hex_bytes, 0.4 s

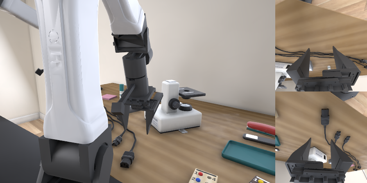R -2 222 464, 12 96 26, -93 2 37, 64. L -295 209 771, 18 98 9, -61 4 79, 75. Camera 1102, 0 24 97, 100 -1 0

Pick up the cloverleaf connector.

91CBAA7F37B952369825A6594E081B8E1639A52000
